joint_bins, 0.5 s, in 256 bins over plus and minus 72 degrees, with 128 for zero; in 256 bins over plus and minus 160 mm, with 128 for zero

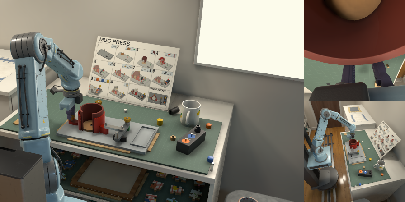R joints -37 27 -31 110 3 57 69, 510 105 923, 0 0 -100, -100 -4 0, 26. Torso joints 442. Base. Camera -823 -572 1762, 86 22 -46, 27 -96 5

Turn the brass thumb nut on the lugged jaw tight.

114 132 107 130 140 131 189 73 128 128 128 128
